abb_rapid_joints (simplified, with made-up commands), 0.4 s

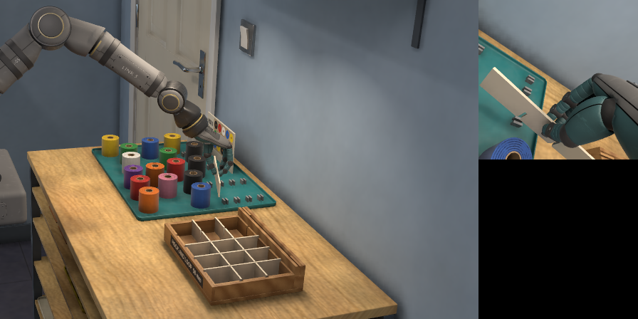R joints -15 43 -31 87 31 17 -8, 630 -85 98, 5 -1 -100, 94 -35 5, 0, tips 13 32 104, 18 44 105, 4 46 105. Torso joints 573. Base. Camera -74 -1741 803, 39 85 -35, 92 -39 7
MoveAbsJ [-15.1,43.1,-30.8,87.2,31.2,16.9,-7.8], v10, fine, tool0;
g_MoveTo 0.1;
Set_thumb [12.7,32.2,104.3];
Set_index [17.8,44.1,105.4];
Set_middle [3.7,45.6,105.3];
Set_torso [573.0];
Set_base [0.0,0.0,0.0];

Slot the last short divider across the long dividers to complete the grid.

MoveAbsJ [-25.0,47.9,-49.0,89.5,30.0,21.6,13.3], v200, fine, tool0;
g_MoveTo 0.0;
Set_thumb [13.4,35.4,103.0];
Set_index [17.4,40.4,104.1];
Set_middle [3.8,45.1,104.7];
